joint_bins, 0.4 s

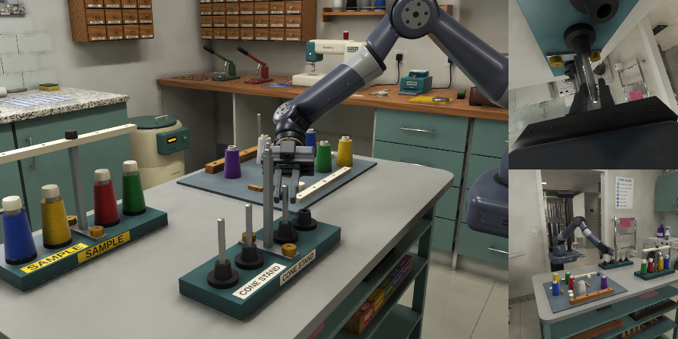R joints -31 62 66 65 70 58, 448 451 930, -40 75 -52, -88 -47 1, 22. Torso joints 522. Base. Camera -32 1207 1274, 56 -77 -31, -81 -59 -1

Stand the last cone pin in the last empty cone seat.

128 123 128 126 130 133 50 128 128 128 128
